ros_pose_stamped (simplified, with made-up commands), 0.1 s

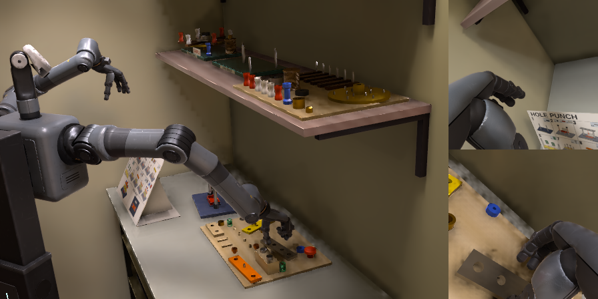R 437 -653 873, 3 -2 -100, 84 -54 3, 48, tips 17 15 124, 26 78 125, 6 79 125, -13 41 66. L 556 88 1315, 0 0 -100, -100 0 0, 96, tips 17 13 122, 29 -106 123, 6 -107 125, -18 -107 121. Base. Camera -1045 -1360 1779, 81 49 -33, 49 -87 -7
right_pose: {position: {x: 0.4369, y: -0.6529, z: 0.8728}, orientation: {x: 0.878, y: 0.478, z: 0.009, w: 0.014}}
right_gripper: {position: 0.0475}
right_thumb: {thumb_x: 0.0167, thumb_y: 0.0146, thumb_z: 0.1238}
right_index: {index_x: 0.0264, index_y: 0.0785, index_z: 0.1249}
right_middle: {middle_x: 0.0056, middle_y: 0.0788, middle_z: 0.1247}
right_ring: {ring_x: -0.0131, ring_y: 0.0406, ring_z: 0.0663}
left_pose: {position: {x: 0.5558, y: 0.0879, z: 1.3155}, orientation: {x: 0.707, y: -0.707, z: 0.000, w: 0.001}}
left_gripper: {position: 0.0960}
left_thumb: {thumb_x: 0.0169, thumb_y: 0.0127, thumb_z: 0.1219}
left_index: {index_x: 0.0291, index_y: -0.1060, index_z: 0.1235}
left_middle: {middle_x: 0.0056, middle_y: -0.1069, middle_z: 0.1246}
left_ring: {ring_x: -0.0180, ring_y: -0.1070, ring_z: 0.1210}
base: {forward: 0.0000, left: 0.0000, turn_left: 0.000}

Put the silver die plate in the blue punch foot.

right_pose: {position: {x: 0.4364, y: -0.6529, z: 0.8708}, orientation: {x: 0.878, y: 0.478, z: 0.010, w: 0.015}}
right_gripper: {position: 0.0470}
right_thumb: {thumb_x: 0.0168, thumb_y: 0.0146, thumb_z: 0.1238}
right_index: {index_x: 0.0262, index_y: 0.0786, index_z: 0.1248}
right_middle: {middle_x: 0.0056, middle_y: 0.0789, middle_z: 0.1246}
right_ring: {ring_x: -0.0134, ring_y: 0.0407, ring_z: 0.0658}
left_pose: {position: {x: 0.5555, y: 0.0876, z: 1.3157}, orientation: {x: 0.707, y: -0.707, z: 0.000, w: 0.001}}
base: {forward: 0.0002, left: 0.0000, turn_left: 0.000}
